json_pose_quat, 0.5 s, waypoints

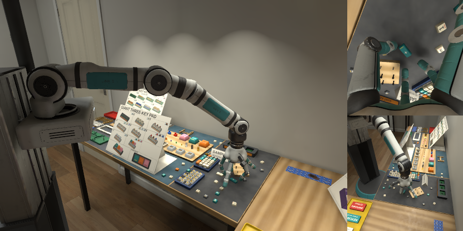R 761 -60 38, 0 0 -100, -36 93 0, 62, tips 0 -39 147, 113 -36 129, 23 32 147, -23 32 147, -108 -35 133. Base. Camera 255 -787 644, 26 90 -34, 96 -29 -2
{"arm": {"position": [0.761, -0.060, 0.038], "rotation": [0.001, -0.183, 0.983, -0.002], "gripper": 0.062, "thumb": [0.000, -0.039, 0.147], "index": [0.113, -0.036, 0.129], "middle": [0.023, 0.032, 0.147], "ring": [-0.023, 0.032, 0.147], "little": [-0.108, -0.035, 0.133]}, "base": [0.000, 0.000, 0.000]}

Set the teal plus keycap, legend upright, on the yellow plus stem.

{"arm": {"position": [0.759, -0.064, 0.015], "rotation": [-0.002, -0.183, 0.983, 0.001], "gripper": 0.029, "thumb": [0.000, -0.023, 0.147], "middle": [0.013, 0.019, 0.147], "ring": [-0.015, 0.019, 0.147], "little": [-0.113, -0.036, 0.129]}}
